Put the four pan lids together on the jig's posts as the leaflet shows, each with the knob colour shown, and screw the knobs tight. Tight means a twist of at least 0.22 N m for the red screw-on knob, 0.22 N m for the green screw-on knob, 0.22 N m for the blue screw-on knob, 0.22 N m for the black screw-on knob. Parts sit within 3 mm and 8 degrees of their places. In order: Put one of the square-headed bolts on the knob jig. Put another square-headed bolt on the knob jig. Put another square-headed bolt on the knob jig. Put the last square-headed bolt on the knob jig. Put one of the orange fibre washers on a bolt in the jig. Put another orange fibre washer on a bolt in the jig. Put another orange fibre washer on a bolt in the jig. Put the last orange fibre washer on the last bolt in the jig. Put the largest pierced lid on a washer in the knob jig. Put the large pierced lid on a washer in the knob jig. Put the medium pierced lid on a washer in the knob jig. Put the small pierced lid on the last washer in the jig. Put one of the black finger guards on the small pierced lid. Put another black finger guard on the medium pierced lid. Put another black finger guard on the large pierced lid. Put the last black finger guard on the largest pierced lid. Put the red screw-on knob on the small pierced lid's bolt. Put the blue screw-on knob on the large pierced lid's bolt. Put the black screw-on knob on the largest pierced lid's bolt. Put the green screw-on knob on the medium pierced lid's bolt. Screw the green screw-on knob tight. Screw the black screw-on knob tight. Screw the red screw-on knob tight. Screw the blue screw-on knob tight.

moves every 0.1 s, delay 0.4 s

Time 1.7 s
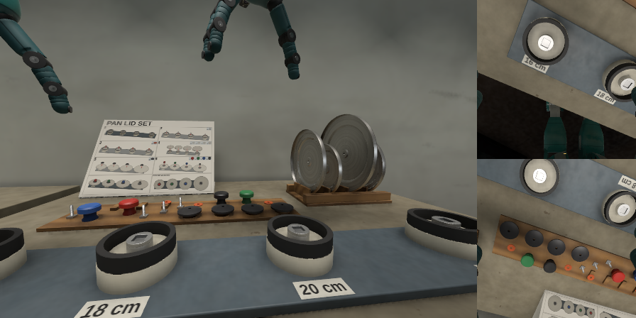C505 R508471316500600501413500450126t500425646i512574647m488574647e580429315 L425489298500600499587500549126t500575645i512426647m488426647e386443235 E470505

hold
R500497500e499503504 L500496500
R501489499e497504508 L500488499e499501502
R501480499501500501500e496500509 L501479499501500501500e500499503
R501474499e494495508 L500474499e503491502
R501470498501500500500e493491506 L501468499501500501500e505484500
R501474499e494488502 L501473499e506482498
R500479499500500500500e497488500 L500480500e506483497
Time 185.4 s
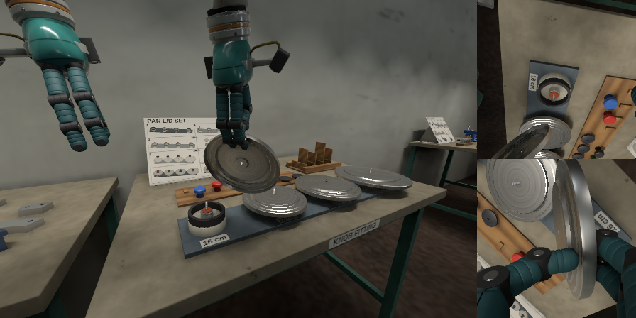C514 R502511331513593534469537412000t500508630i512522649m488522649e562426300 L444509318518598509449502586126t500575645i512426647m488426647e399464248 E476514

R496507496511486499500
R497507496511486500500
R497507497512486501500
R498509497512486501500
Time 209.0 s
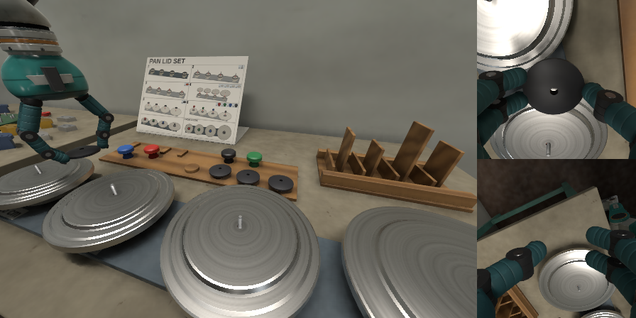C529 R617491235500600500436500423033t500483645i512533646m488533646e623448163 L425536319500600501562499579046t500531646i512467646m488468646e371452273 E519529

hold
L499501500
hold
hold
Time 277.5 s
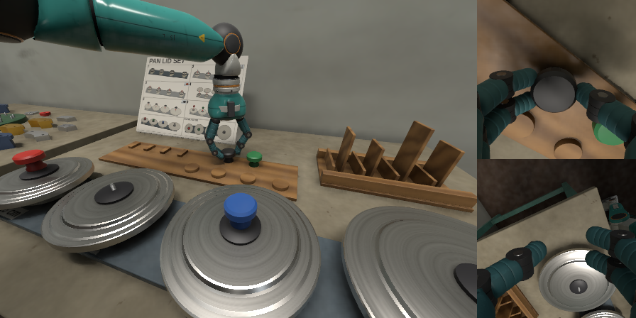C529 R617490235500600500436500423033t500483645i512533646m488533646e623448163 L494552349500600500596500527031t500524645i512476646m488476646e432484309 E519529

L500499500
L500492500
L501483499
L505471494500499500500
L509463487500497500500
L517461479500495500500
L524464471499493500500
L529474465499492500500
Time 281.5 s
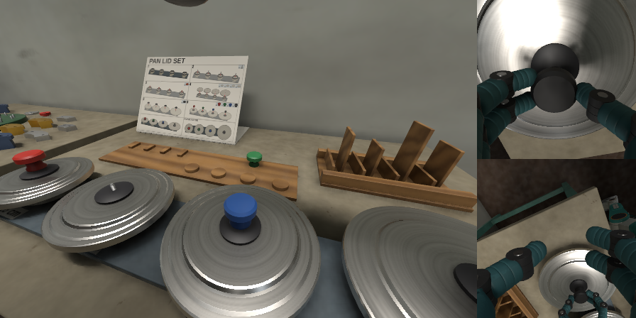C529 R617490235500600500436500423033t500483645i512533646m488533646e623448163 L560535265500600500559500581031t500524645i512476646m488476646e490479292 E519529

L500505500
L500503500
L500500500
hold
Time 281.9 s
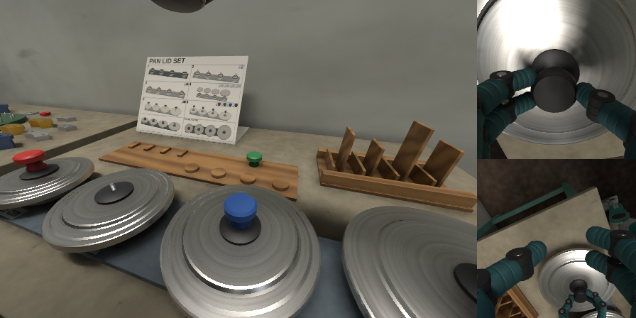C529 R617490235500600500436500423033t500483645i512533646m488533646e623448163 L559537266500600500559500581031t500524645i512476646m488476646e489480292 E519529

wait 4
L501500500501522500500
L501500499501543500500
L500500499500550500500
L500500500500551500500
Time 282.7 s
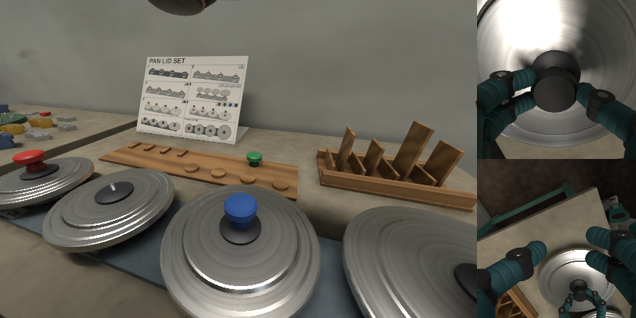C529 R617490235500600500436500423033t500483645i512533646m488533646e623448163 L559538266500600500559500581030t500524645i512476646m488476646e489481292 E519529

L500500499500552500500
L500500499500551500500
L500500499500551500500
L500500499500552500500
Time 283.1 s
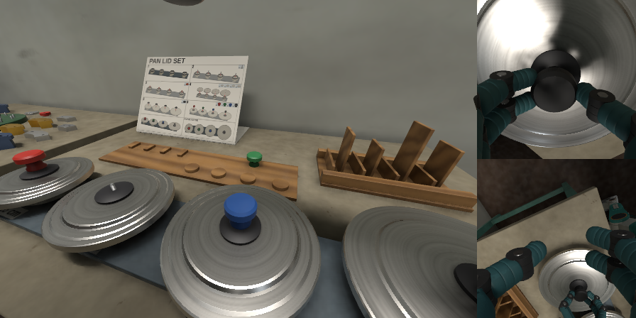C529 R617490235500600500436500423033t500483645i512533646m488533646e623448163 L559538265500600500591500542030t500524645i512476646m488476646e489479292 E519529

L500500499500552500500
L499500499500552500500
L499500499500552500500
L499500500500552500500
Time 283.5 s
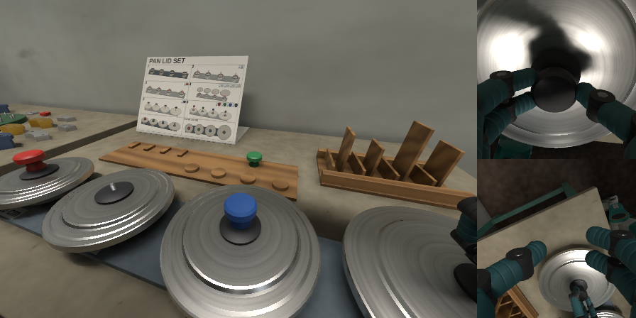C529 R617490235500600500436500423033t500483645i512533646m488533646e623448163 L559538265500600500594500466030t500524645i512476646m488476646e489476293 E519529

L499500500500551500500
L499500500500551500500
L499500500500552500500e500501500
L499500500500551500500
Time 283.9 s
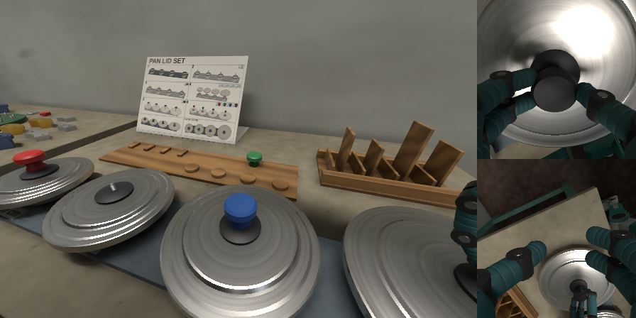C529 R617490235500600500436500423033t500483645i512533646m488533646e623448163 L559538265500600500543500410030t500524645i512476646m488476646e489474293 E519529

L499500501500552501500
L499500501500552501500
L500500501500551500500
L500500501500551500500
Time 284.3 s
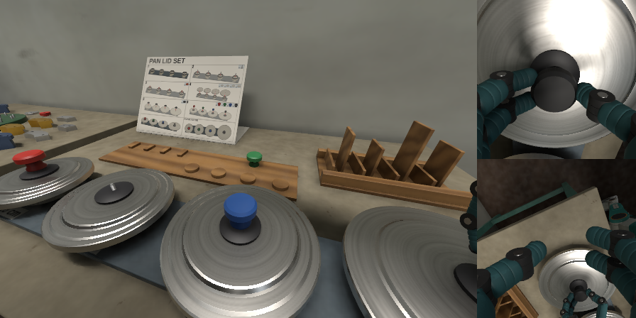C529 R617490235500600500436500423033t500483645i512533646m488533646e623448163 L559538265500600499467500406031t500524645i512476646m488476646e489474293 E519529

L500500501500552500500
L500500501500548500500
L500500501500530500500
hold
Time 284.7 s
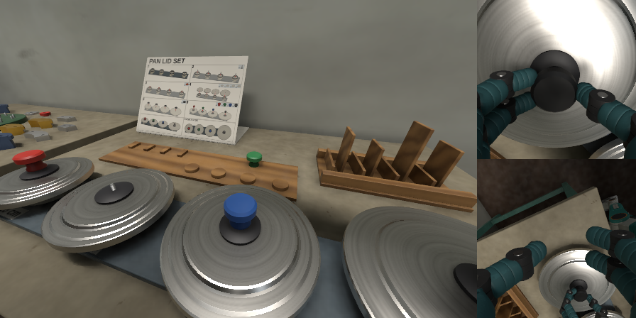C529 R617490235500600500436500423033t500483645i512533646m488533646e623448163 L558538265500600499410499456031t500524645i512476646m488476646e489473293 E519529

L500500500501502500500
hold
Lt500484494i500514496m500514496
Lt500494499i500505499m500505499
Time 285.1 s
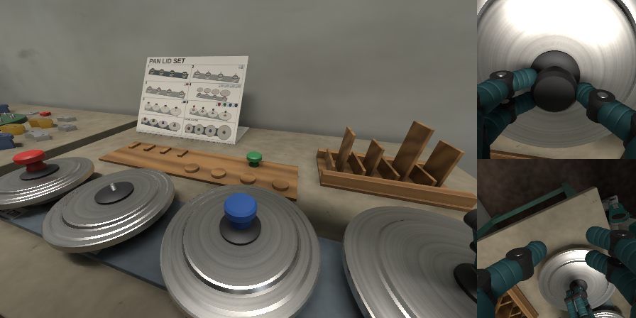C529 R617490235500600500436500423033t500483645i512533646m488533646e623448163 L558538265500600499402500519030t500524645i512476646m488476646e489472293 E519529

Lt500501500i500499500m500499500
Lt500502500i500498500m500498500
Lt500503500i500497500m500497500
Lt500504500i500496500m500496500
Lt500505500i500495500m500496500
Li500497500
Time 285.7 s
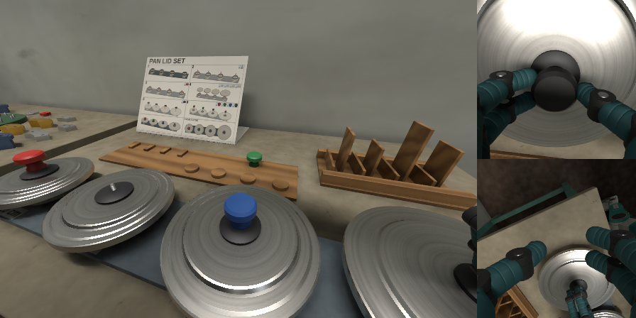C529 R617490235500600500436500423033t500483645i512533646m488533646e623448163 L558538265500600500402500521033t500525645i512475646m488475646e489472293 E519529

hold
hold
L500500500500496500500
L500500500500477500500
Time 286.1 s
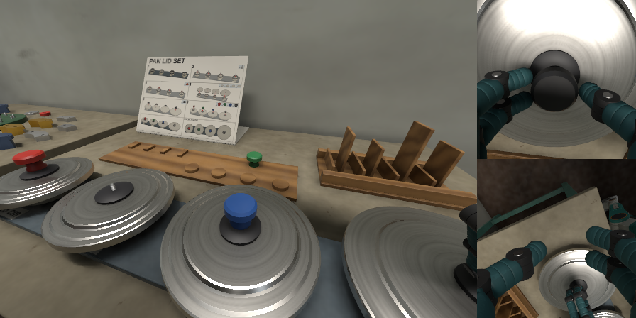C529 R617490235500600500436500423033t500483645i512533646m488533646e623448163 L558538265500600500402500521041t500529645i512471646m488471647e489472293 E519529

L500500500499457500500
L500500499499447500500
L500500499500445500500
L500500499500445500500e500505500
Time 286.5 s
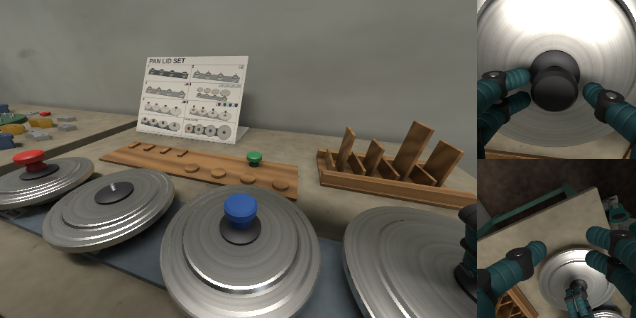C529 R617490235500600500436500423033t500483645i512533646m488533646e623448163 L558538265500600500402500518045t500532645i512470646m488470647e489472293 E519529

L500500499500445500500
L501501499500446500500
L501500500500446500500
L501500500500445500500
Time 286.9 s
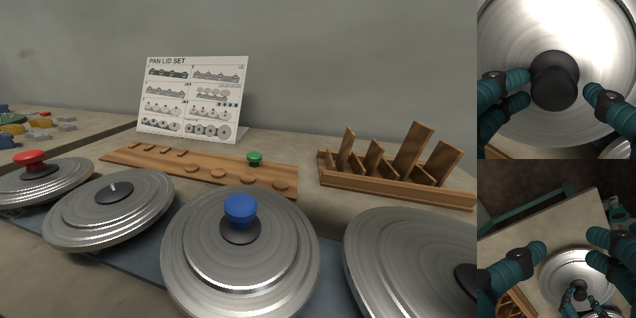C529 R617490235500600500436500423033t500483645i512533646m488533646e623448163 L558538265499600499415499448045t500532645i512470646m488470647e489472293 E519529

L501500500500445499500
L501500500500445499500
L500500500500445500500e500506499
L500500500500446500500
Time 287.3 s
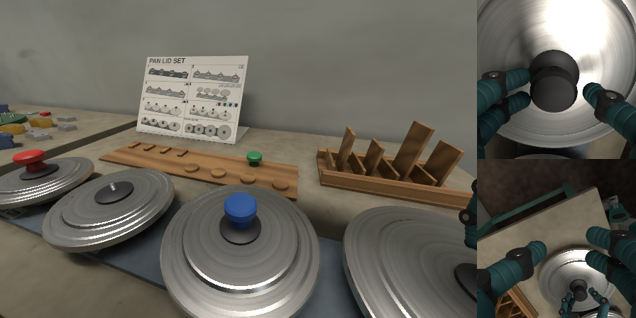C529 R617490235500600500436500423033t500483645i512533646m488533646e623448163 L559538265500600499481499402045t500532645i512470646m488470647e489474293 E519529

L501499501500449500500
L501494500500468500500
L500490500500489500500
L499489500
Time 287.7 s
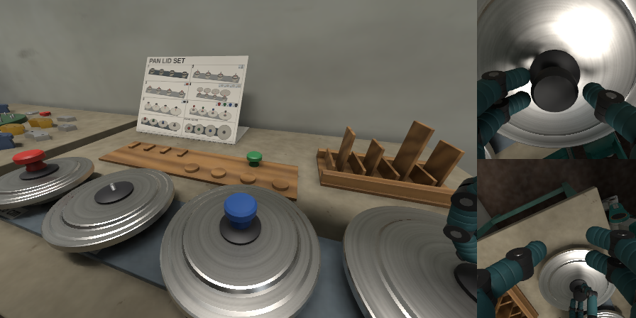C529 R617490235500600500436500423033t500483645i512533646m488533646e623448163 L559538265500600499559499420045t500532645i512470646m488470647e489475293 E519529

L498491503500499500500
L494495511500496500500
L487498522500493500500
L479500533500489500500
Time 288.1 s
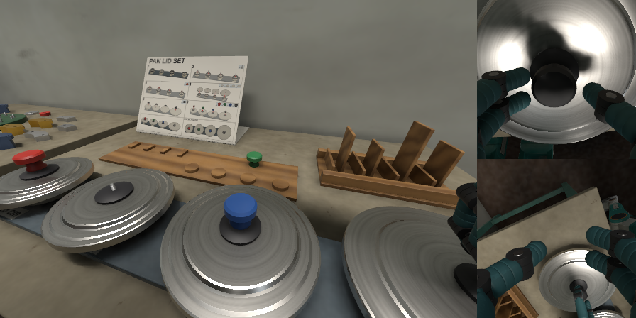C529 R617490235500600500436500423033t500483645i512533646m488533646e623448163 L559536265501600500590499457045t500532645i512470646m488470647e489475293 E519529

L474500541500485500500
L472500545500484500500
L471500546500484500500
L471501546500484501500
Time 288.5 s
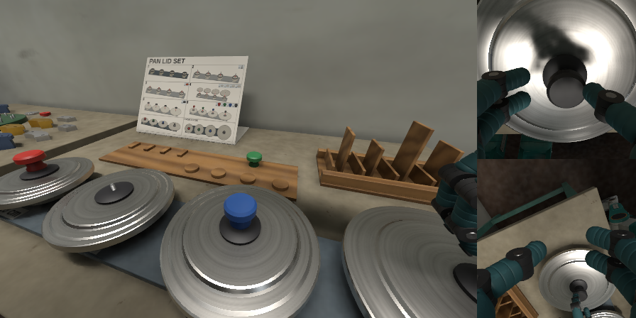C529 R617490235500600500436500423033t500483645i512533646m488533646e623448163 L556533270501600500593499463045t500532645i512470646m488470647e485474296 E519529

L471500546500484501500
L471500546500484500500
L471500546500483500500
L471500546500483500500
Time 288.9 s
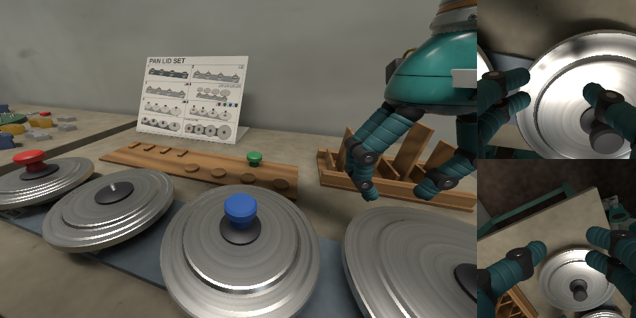C529 R617490235500600500436500423033t500483645i512533646m488533646e623448163 L545533289501600500599499485045t500532645i512470646m488470647e470474304 E519529

L471500545500484500500
L472503546500484500500
L472507546500484500500
L473515542501485500500
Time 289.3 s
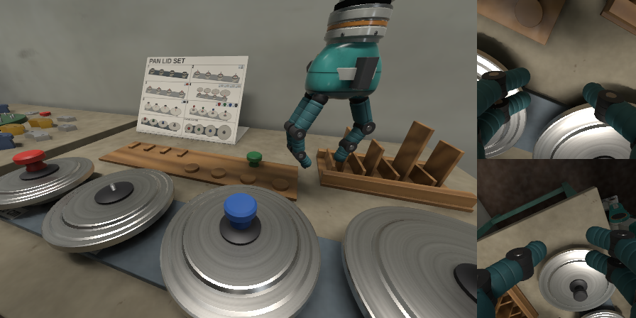C529 R617490235500600500436500423033t500483645i512533646m488533646e623448163 L532533310501600500599499511045t500532645i512470646m488470647e457474309 E519529

L475521539501486500500
L481521529500490501500
L489515518500494501500
L495507509501497500500
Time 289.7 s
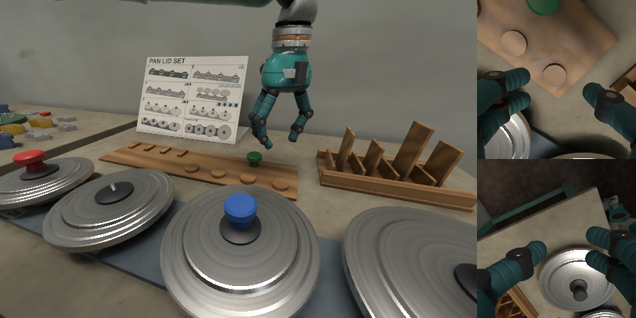C529 R617490235500600500436500423033t500483645i512533646m488533646e623448163 L520535330501600499594500535045t500532645i512470646m488470647e447474310 E519529

hold
hold
hold
L500502501
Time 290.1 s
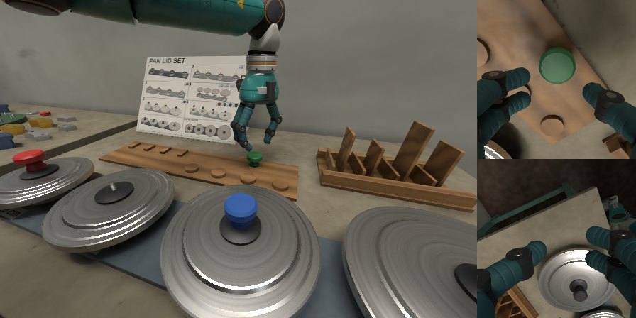C529 R617490235500600500436500423033t500483645i512533646m488533646e623448163 L512543343500600499587500549045t500532645i512470646m488470647e445477310 E519529

L500505501
L501514501
L500521501
L500519500
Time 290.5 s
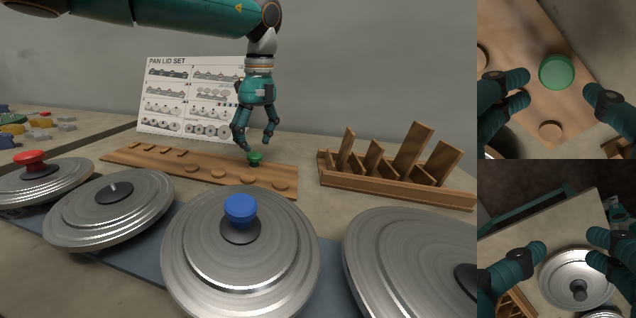C529 R617490235500600500436500423033t500483645i512533646m488533646e623448163 L511543344500600500587500550045t500532645i512470646m488470647e444478310 E519529

L500513500
L500507500
L500503500
hold
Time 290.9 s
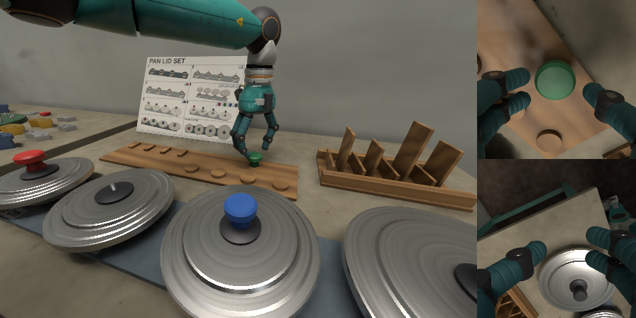C529 R617490235500600500436500423033t500483645i512533646m488533646e623448163 L511549344500600500587500550045t500532645i512470646m488470647e445481310 E519529

hold
Lt500496500i500504500m500504500
Lt500489500i500511500m500511500
Lt500494499i500504500m500504499
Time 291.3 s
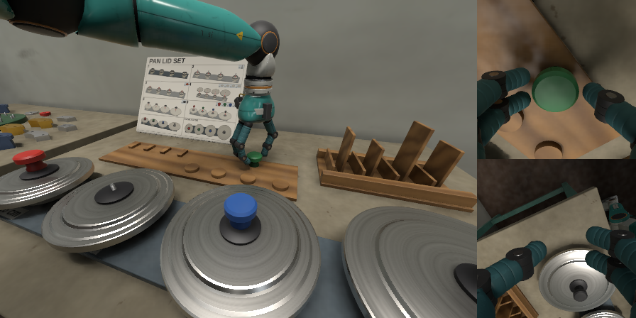C529 R617490235500600500436500423033t500483645i512533646m488533646e623448163 L511553344500600500587500550045t500532645i512470646m488470647e446482309 E519529

Lt500498500m500502500
Lt500494498i500504499m500505499
Lt500485495i500512497m500512497
Lt500477491i500518494m500519494
Lt500477491i500518494
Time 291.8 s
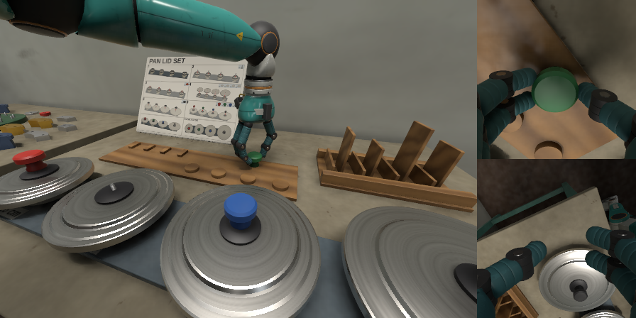C529 R617490235500600500436500423033t500483645i512533646m488533646e623448163 L511553344500600500587500550034t500526645i512475647m488474647e446482309 E519529

Lm500519494
hold
hold
Lm500518494
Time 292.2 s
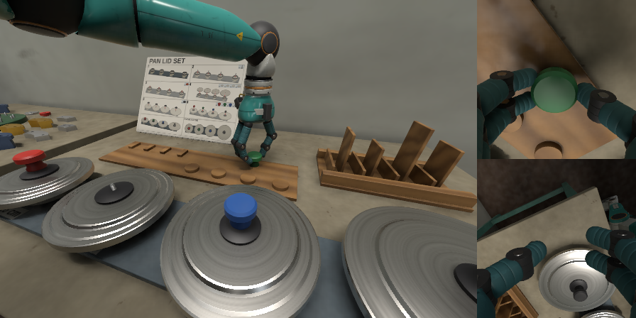C529 R617490235500600500436500423033t500483645i512533646m488533646e623448163 L511553344500600500587500550031t500524645i512476646m488476646e446482309 E519529

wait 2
L500498500
L500492500
L499484499500499500500
L495472496500497500500
L490463492500495500500
L482459486500490500500
L474463481499486500500
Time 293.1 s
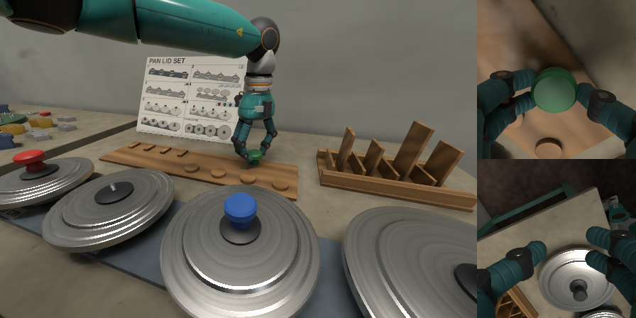C529 R617490235500600500436500423033t500483645i512533646m488533646e623448163 L511550344500600500587499550031t500524645i512476646m488476646e445482309 E519529

L468474477499484500500
L465484475499482500500
L465493474499481500500
L465498474499481500500
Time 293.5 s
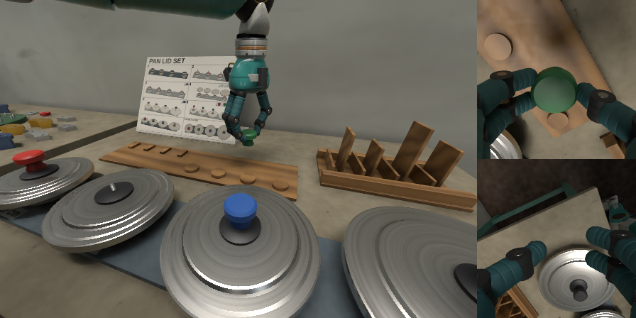C529 R617490235500600500436500423033t500483645i512533646m488533646e623448163 L505534340500600501580499560031t500524645i512476646m488476646e437474311 E519529

L465501474499481500500
L465501474499481500500
L465500474499482501500
L465500474499482501500
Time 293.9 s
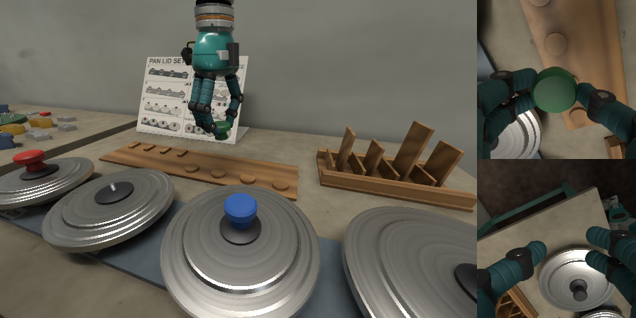C529 R617490235500600500436500423033t500483645i512533646m488533646e623448163 L490528329501600501561499579031t500524645i512476646m488476646e419470309 E519529

L465501474500482500500
L465502474500482500500
L467508475499482500500
L469513477499483500500
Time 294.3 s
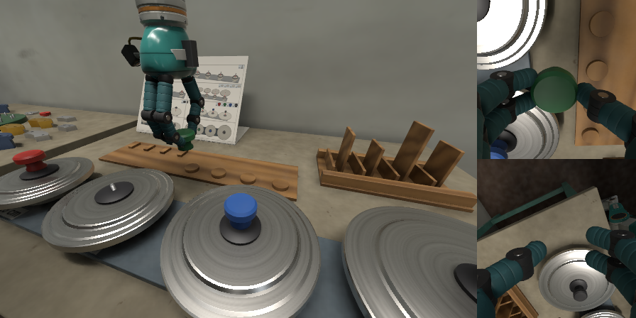C529 R617490235500600500436500423033t500483645i512533646m488533646e623448163 L474528318500600501536499593031t500524645i512476646m488476646e403468303 E519529

L477513484499488500500
L486510490499493500500
L494506495
L499502499500499500500
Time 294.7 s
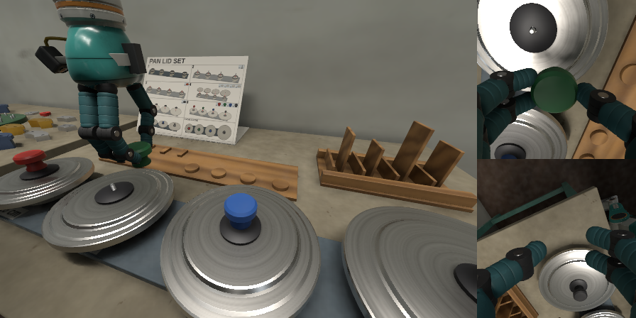C529 R617490235500600500436500423033t500483645i512533646m488533646e623448163 L459531306500600501509499600031t500524645i512476646m488476646e388464293 E519529

L500500500
hold
hold
L498501500
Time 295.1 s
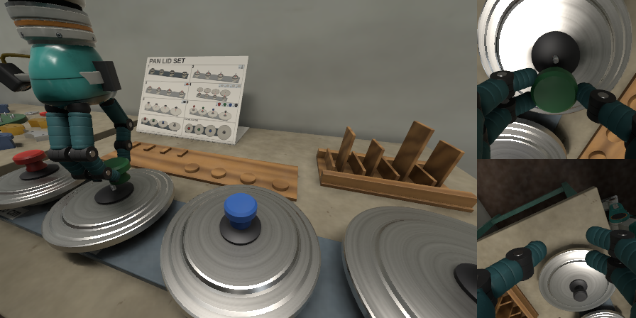C529 R617490235500600500436500423033t500483645i512533646m488533646e623448163 L454534303500600500500500600031t500524645i512476646m488476646e381463288 E519529

L496502500
L494502500
L494502500
L495502500
L495502500
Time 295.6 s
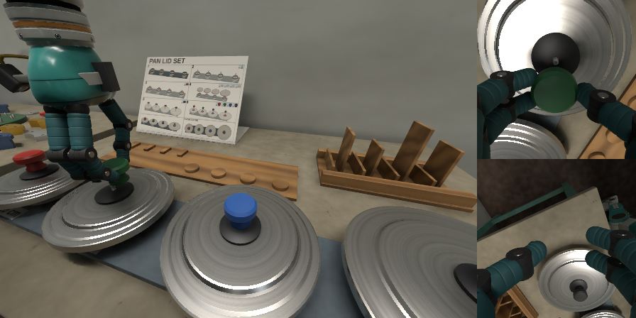C529 R617490235500600500436500423033t500483645i512533646m488533646e623448163 L453534303500600500499500600031t500524645i512476646m488476646e381462287 E519529

L496502500
L498504499
L499505499
L500506500
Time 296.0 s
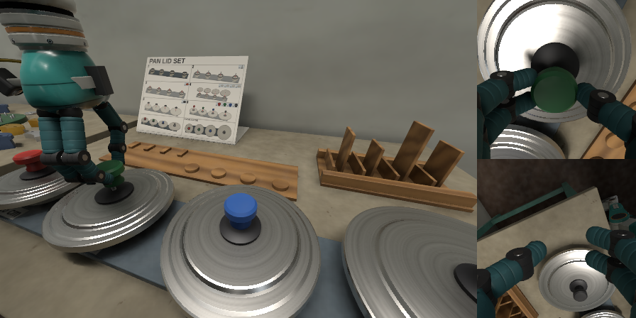C529 R617490235500600500436500423033t500483645i512533646m488533646e623448163 L451535303500600500499500600031t500524645i512476646m488476646e379462286 E519529

L500505500
L500503500
L500500500
hold
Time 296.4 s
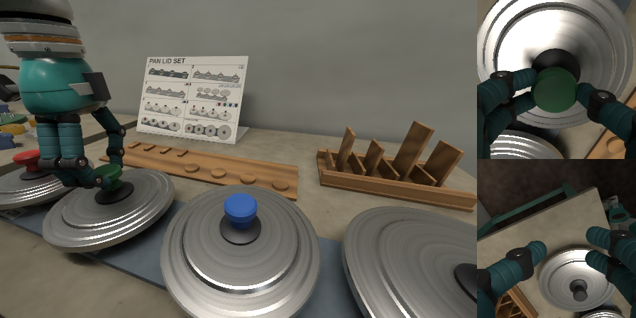C529 R617490235500600500436500423033t500483645i512533646m488533646e623448163 L450537302500600500499500600031t500524645i512476646m488476646e379462285 E519529

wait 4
R500500500500477500500t500487500i500496500m500496500 L500500500500522500500
R499500500500457500500t500486500i500498500m500498500 L500500500500544501500
R495500503500466500500i500498500m500498500 L501500500500551501500
R489500506500484500500 L501500500500551500500
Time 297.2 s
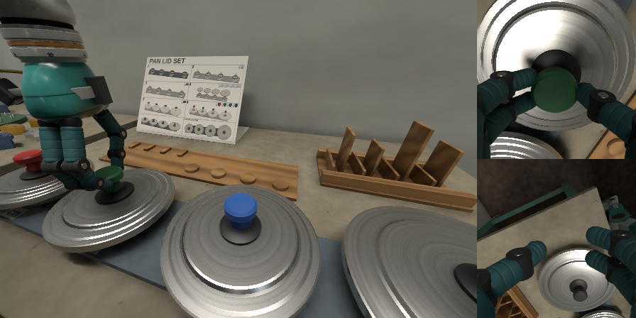C529 R617490235500600500436500423033t500483645i512533646m488533646e623448163 L450538302500600500499500600031t500524645i512476646m488476646e379463285 E519529

R479500510500488500500t500498500 L500500499500552500500
R470500514500485500500 L500500499500553500500
R466500517500482500500 L500500499500552500500e501496500
R464502518500481500500 L500500499500552500500
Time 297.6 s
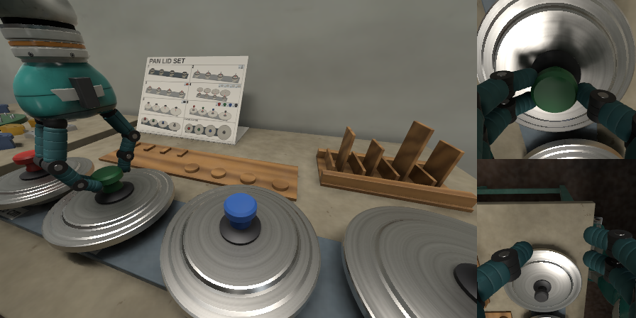C529 R616490236500600500475500403044t500470646i512531647m488531646e623447163 L450538302500600500557500582031t500524645i512476646m488476646e379463285 E519529

R464507518500481501500 L500500499500552500500
R463515517500481501500e497479528 L500500499500552500500
R464526517500481501500 L500500499500552500500
R465533518501482500500 L499500500500552500500
